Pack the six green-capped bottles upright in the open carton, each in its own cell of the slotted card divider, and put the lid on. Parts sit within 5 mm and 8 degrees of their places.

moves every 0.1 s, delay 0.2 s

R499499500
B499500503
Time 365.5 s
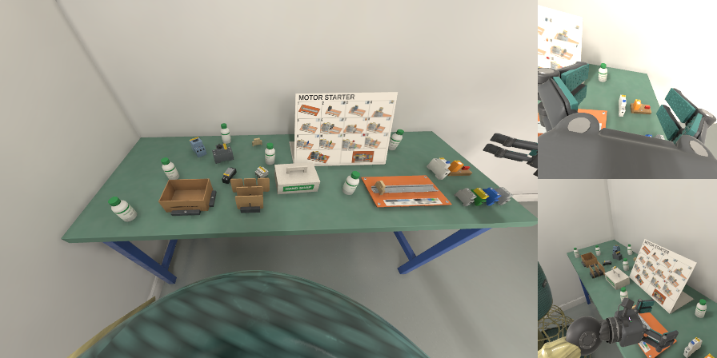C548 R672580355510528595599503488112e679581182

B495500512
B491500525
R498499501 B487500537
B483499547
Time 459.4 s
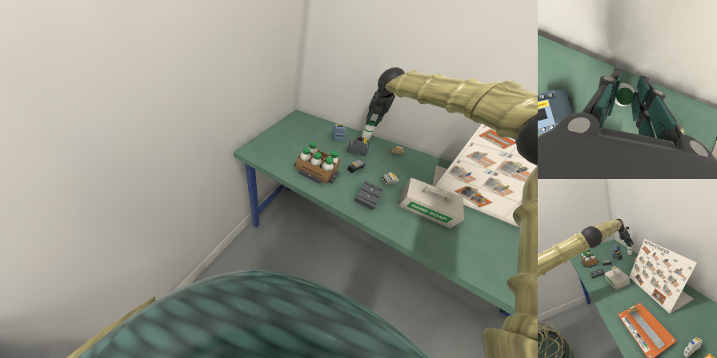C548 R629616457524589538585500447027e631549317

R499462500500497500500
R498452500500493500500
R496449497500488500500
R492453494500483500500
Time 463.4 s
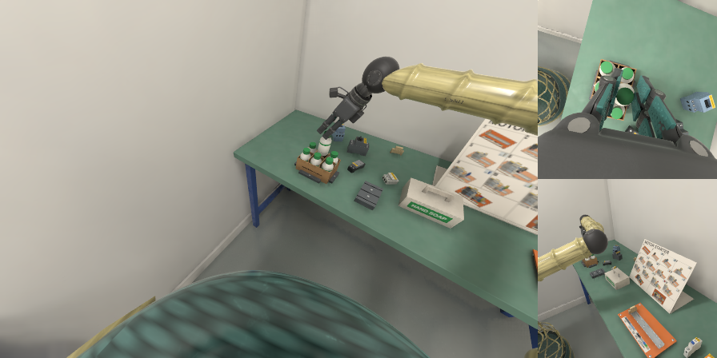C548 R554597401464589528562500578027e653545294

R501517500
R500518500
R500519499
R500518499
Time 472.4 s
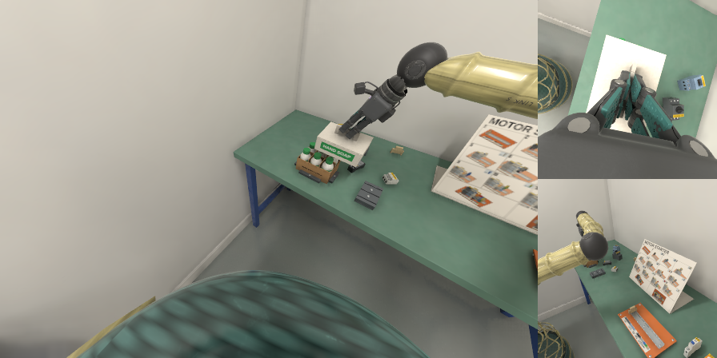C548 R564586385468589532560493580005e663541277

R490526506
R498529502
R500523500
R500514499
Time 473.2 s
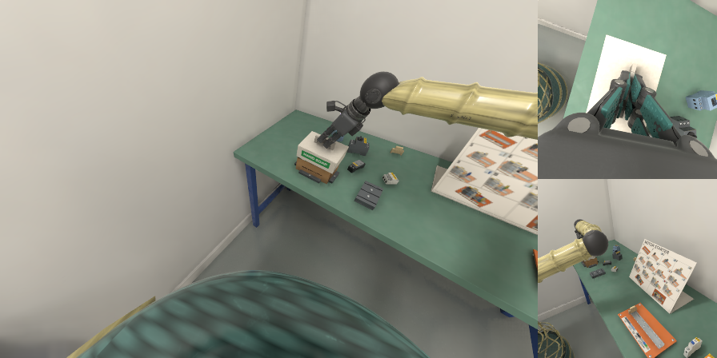C548 R552601391468589533560492579005e657544288

R500500500
R500502501500501500500
R500504501500501501500
R500505501
R500505500
R500503501
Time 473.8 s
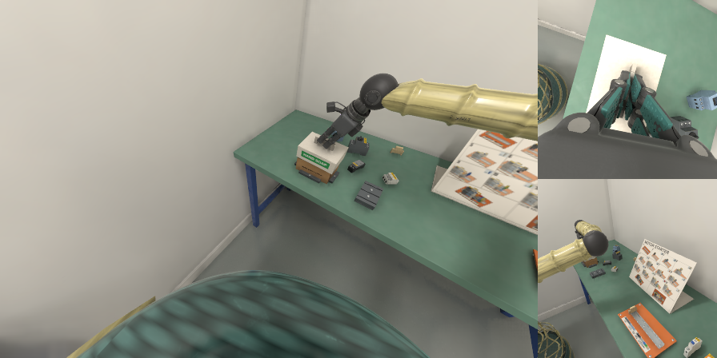C548 R552603391467588533561493579005e657544288

R499502503
R498501505
R498501506
R499502504
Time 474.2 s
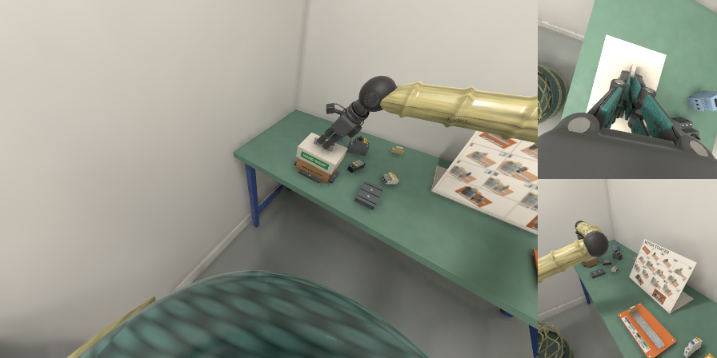C548 R552604392467588533561493579005e657545289

R499504503500500500500
R500505503498500500500
R500505504497500501500
R500504504496500501500
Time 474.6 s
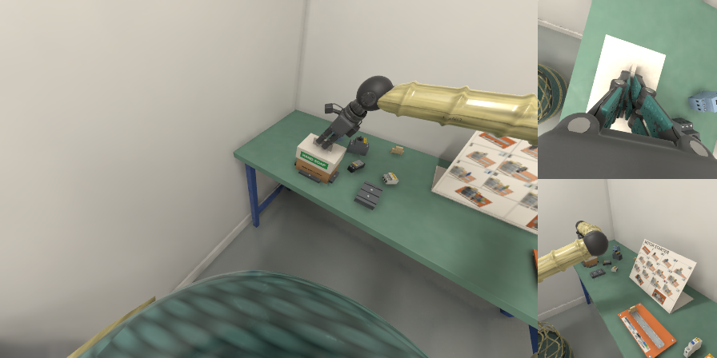C548 R552605394468589532561494579005e656545291

R500504502497500500500
R500505500497500500500
R500505499
R500505499e501506501
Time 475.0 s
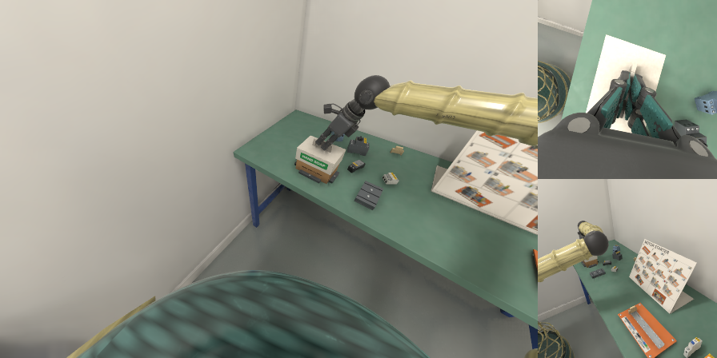C548 R552607395467591527561499579005e654546293

R500504499
R500502500
hold
hold
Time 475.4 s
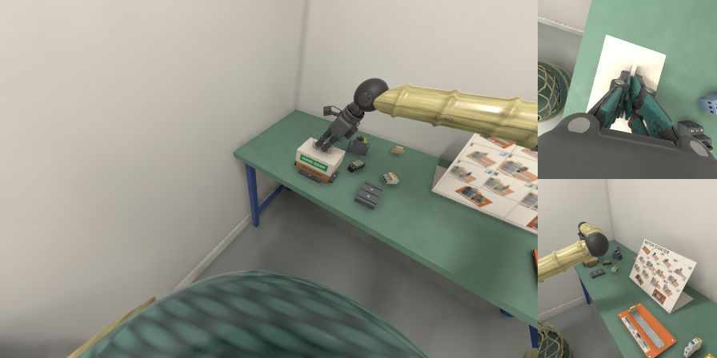C548 R552609394467591525561500579005e654548293

R500501500500500500524
hold
hold
hold
R499498500
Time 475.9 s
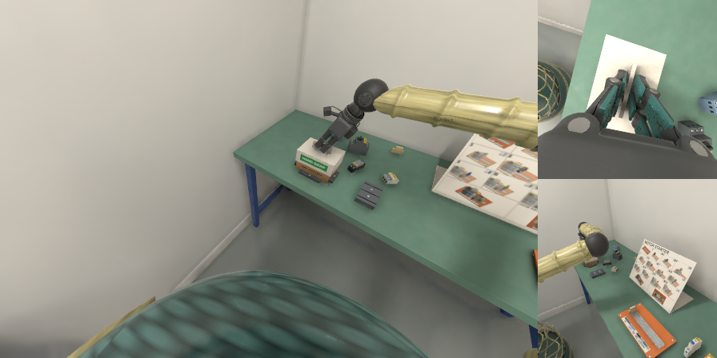C548 R552609394467591525561500579026e654548293

R499492500
R500483500
R500472499
R501464498500500500540
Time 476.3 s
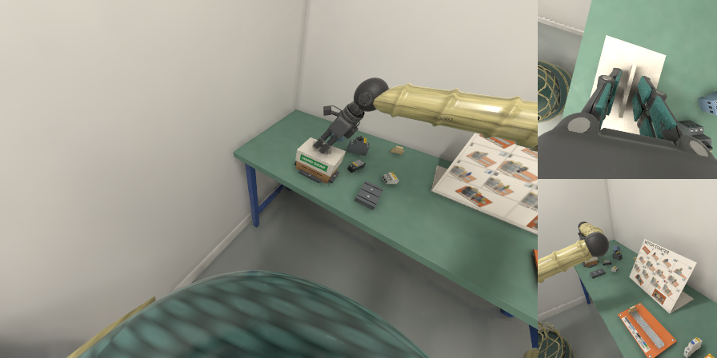C548 R552608394467591525561500579030e654548293

R505460496500500500540
R510463492500500500540
R511470491500500500540
R510480492499500500540
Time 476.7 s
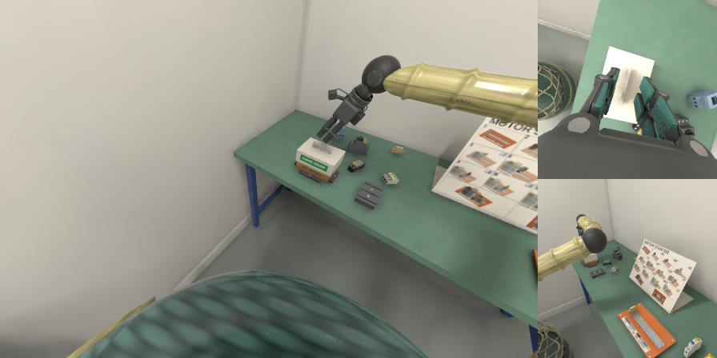C548 R553594394467591526561500579046e654541291

R507488494499500500528
R505494496
R503497498
R500499500
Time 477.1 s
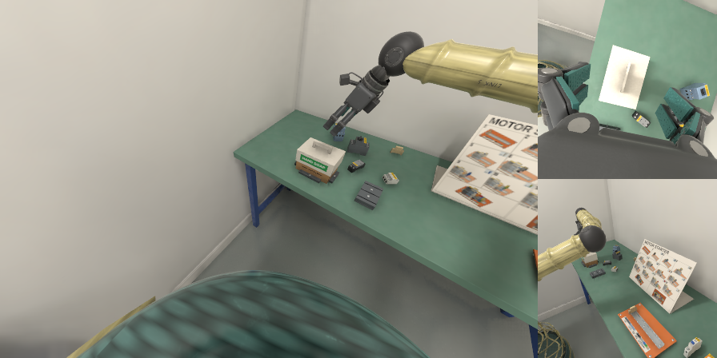C548 R558584390467591525561500579109e656538286

hold
hold
hold
hold
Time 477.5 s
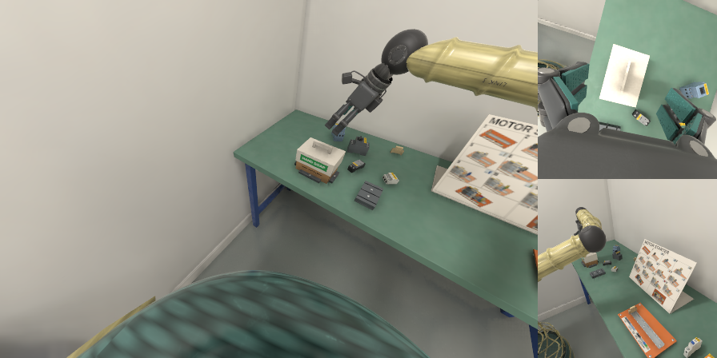C548 R559583390467591525561500579112e657538285

hold
hold
hold
hold
